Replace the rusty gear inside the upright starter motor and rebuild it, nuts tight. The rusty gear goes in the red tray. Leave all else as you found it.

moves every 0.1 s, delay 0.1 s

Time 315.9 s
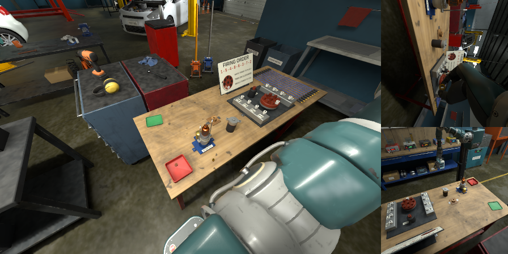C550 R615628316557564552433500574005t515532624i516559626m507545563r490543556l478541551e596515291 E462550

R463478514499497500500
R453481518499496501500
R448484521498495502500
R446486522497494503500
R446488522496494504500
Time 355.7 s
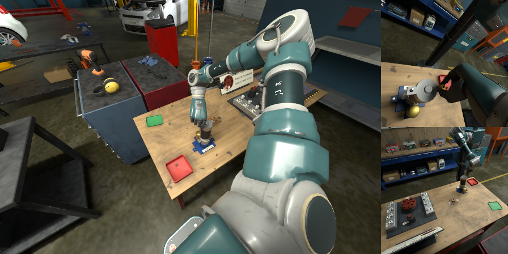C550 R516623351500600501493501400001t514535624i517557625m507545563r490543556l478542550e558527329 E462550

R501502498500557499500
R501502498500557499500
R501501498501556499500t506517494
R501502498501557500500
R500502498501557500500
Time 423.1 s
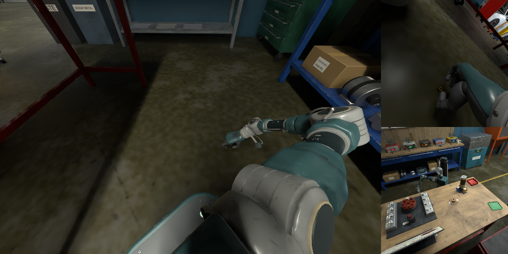C550 R562677348500600500400500499018t517523606i517570607m506543574r490540566l479539559e601567302 E462550

Rt501500501i500501502
R500499499t501496508i498507510
Rt501484516i497520517
Rt501472516i499526514
Rt501470508i501526505
Rt498479501
Rt497490499
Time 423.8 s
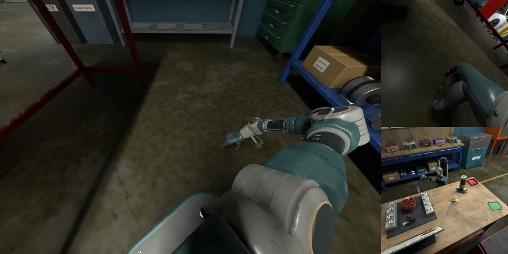C550 R562677348500600500400500499058t518498624i515599625m506543574r490540566l479539559e601567302 E462550

hold
hold
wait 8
Rt499508502i499491502
Rt499514502i499485502
Rt500516501i500483501
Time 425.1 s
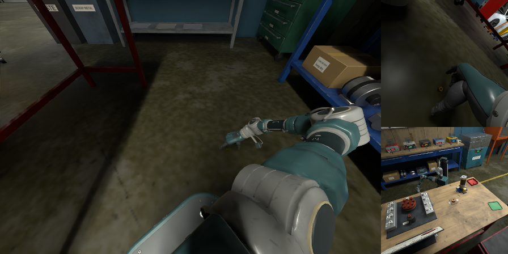C550 R562677348500600500400500499065t515491624i515600625m506543574r490540566l479539559e601567302 E462550

Rt500511500i500488500
Rt500508500i500489500
Rt500510500i500488500
Rt500511500i500488500
Rt500510500i500488500
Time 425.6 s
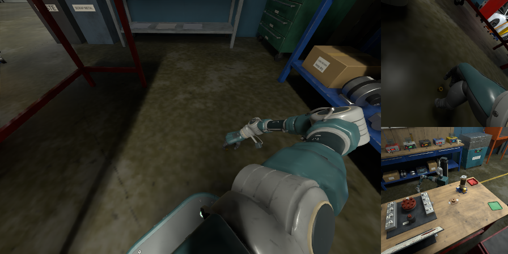C550 R562677348500600500400500499035t515510625i515578626m506543574r490540566l479539559e601567302 E462550

Rt500509500i500495500
Rt500509500i500494500
Rt500499500i500497500
Rt501503499i501491499m500500499r500500499l500500499
Rt500503500i500498500m500501500r499500500l500500501
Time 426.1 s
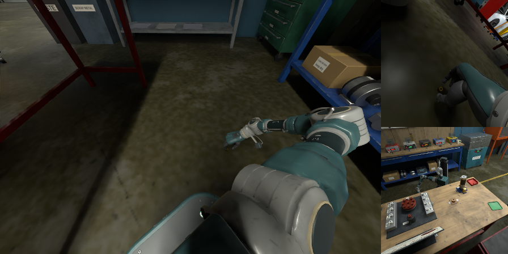C550 R562677348500600500400500499020t515520625i515569626m506543574r490540566l479539559e601567302 E462550

Rt500504499i500498499l501500500
Rt500508499i500496499m500500499r500501499l500500499
Rt500501500i500501500m500500501r500500501l501500500
R500499500500499500500t500503500i500498500m500499500r500500499l500500499
R500500501500495500500t500499501i499504501m500500501r500500501l500500501
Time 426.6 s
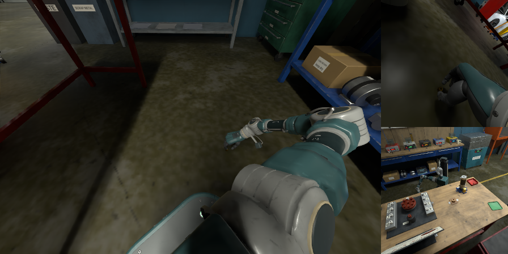C550 R562677348500600500400500499012t515526624i516564625m506543574r490540566l479539559e601567302 E462550

R500501501500490499500
R499503502500486499500
R499504503500483500500
R498504503500483500500
R499504502501486500500
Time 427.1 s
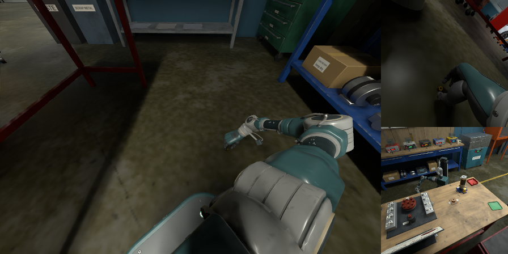C550 R561679349500600500403500477014t515526625i515567626m506543574r490540566l479539560e599573302 E462550

R499505501501491499500
R500508501500495500500
R500509500
R500509500
R501508499
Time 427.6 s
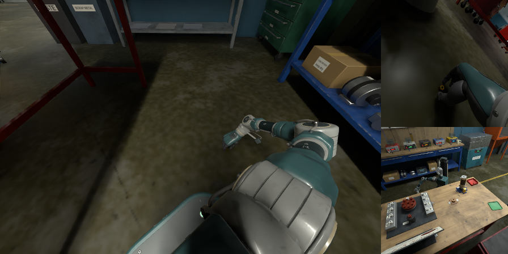C550 R560683350500600500406500466014t515526625i515567626m506543574r490540566l479539560e596581302 E462550

R500507499
hold
hold
hold
R500500500
R501501500
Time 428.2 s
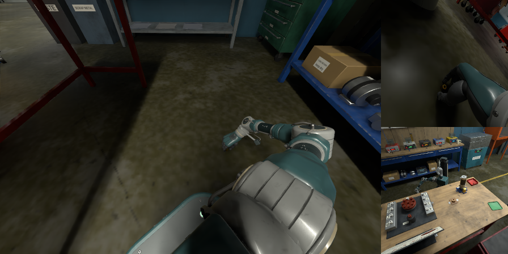C550 R560685350500600500406500466014t515526625i515567626m506543574r490540566l479539560e595584301 E462550

hold
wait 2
R499500500t500500499
R497499500
R497500500
R497501500
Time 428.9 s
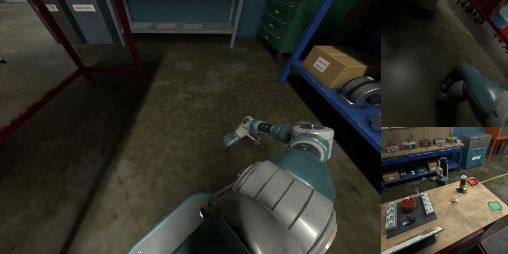C550 R560685350500600500406500466014t515526624i515567626m506543574r490540566l479539560e595584302 E462550

hold
Rt500500501
hold
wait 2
Rt500506500i500495500
hold
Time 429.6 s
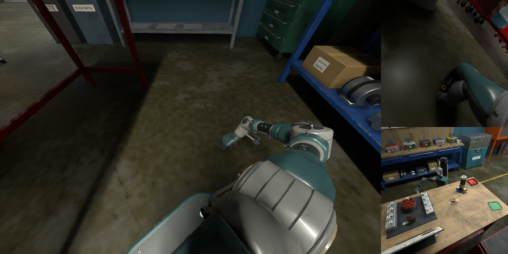C550 R559685350500600500406500466014t515526625i515566625m506543574r490540566l479539560e595585302 E462550

Rt499507500
R500501500t500506500i501493500
Rt500506500
Rt500507499i501492499
Rt500506499i501490499
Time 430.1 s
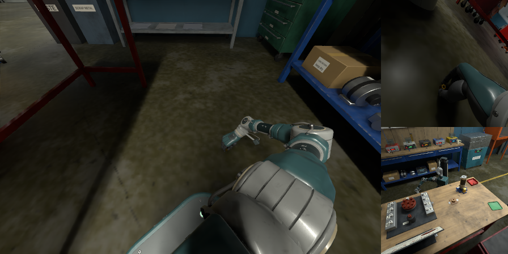C550 R559685350499600500406499466003t515535625i516562627m506543574r490540566l479539560e595585302 E462550

Rt500502499i501494498
Rt500506498i501490497m500500499r500500499l500500499
Rt501510496i502486495m500500497r500500497l501500497
R501501500t501512496i502486495
R501499500m500500497r500500497
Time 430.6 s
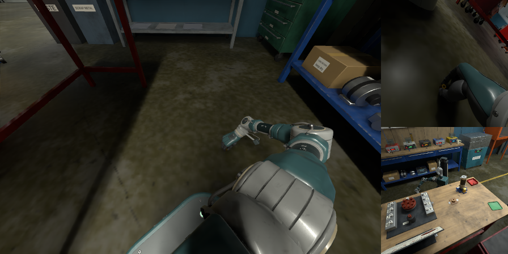C550 R559685350499600500406499466000t515537624i515560626m506544572r490540564l479539558e595585302 E462550

R501496500m500500497r500500497l501500497
R500493500m500500497
R500490500m500500497r500500497
R500488500m500500497r500500497l500500498
R499487500
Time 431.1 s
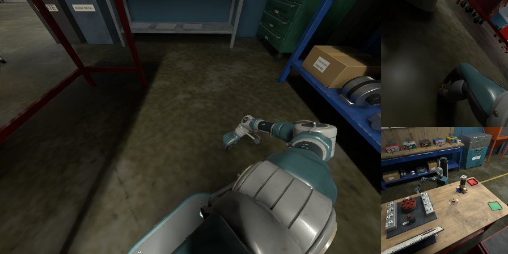C550 R559683350500600500406500466000t515537624i516559626m507544568r490540560l479539555e596582302 E462550

R499487500m500500497r500501497l500501498
R500490499
R500494499m500500497l500501499
hold
R500499500m500501498r499501499l500501499
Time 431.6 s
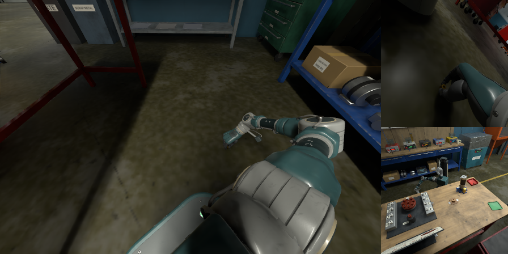C550 R559678350500600500406500466000t515537624i516559626m507544564r490541557l479540552e597577303 E462550

hold
R500497500
R499486500500499500500r500502499l500501499
R499471500500497500500
R499458500501495500500
R497452500500493500500
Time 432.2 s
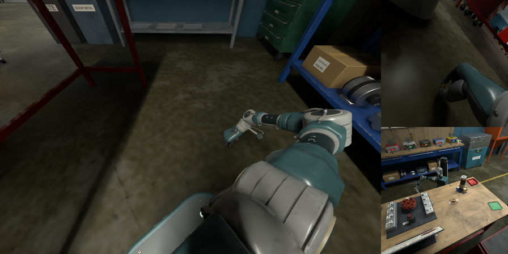C550 R559671350500600500407500464001t515537624i516559626m507545563r490543556l478542551e598571304 E462550

R496447500500491500500e473421531
R498443500500490500500
R501440500501489500500
R501440499500487500500
R502441498499485500500
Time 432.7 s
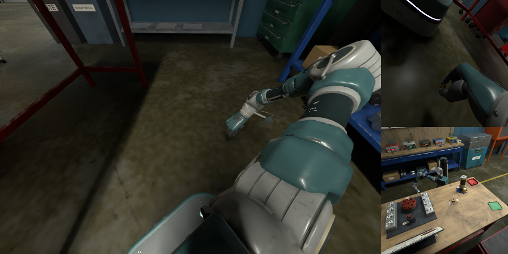C550 R559644350500600501414501449001t515537624i516559626m507545563r490543556l478542551e588535315 E462550

R501442498499484500500
R502443499499484500500
R502443499500483500500e486467491
R503450499500484500500
R502459499500486500500
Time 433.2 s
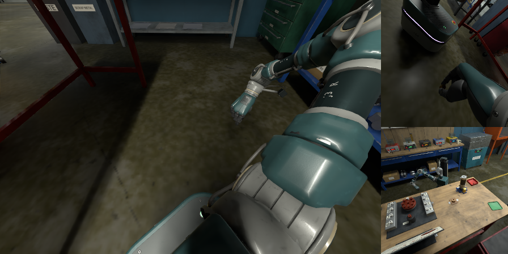C550 R561615350500600501432501427001t515537624i516559626m507545563r490543556l478542551e582515311 E462550

R502475499499492500500
R501489500
R500498500
hold
hold
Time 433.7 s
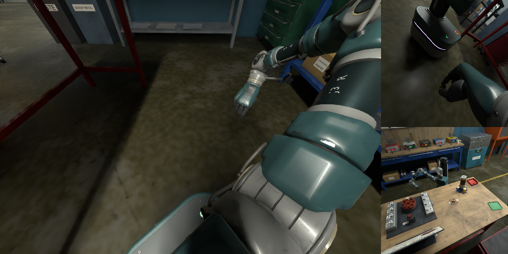C550 R561607350500600500439500421001t515537624i516559626m507545563r490543556l478542551e579509308 E462550

hold
hold
R499500499
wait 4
R500497500e500498502
R500494500e500495502
R500490500t502512496i502488496e500491501
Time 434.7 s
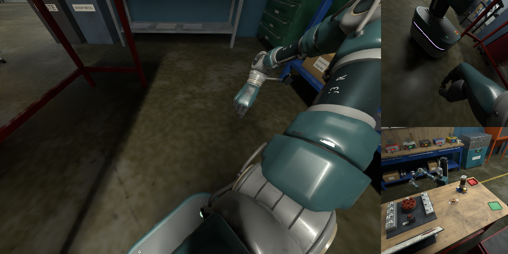C550 R561607350500600500439500421001t515537624i516559626m507545563r490543556l478542551e579510308 E462550

R500487499e500489501
R500483499e500485500
R500479499e501482500
R500477499e501480500
R500474500e501478500
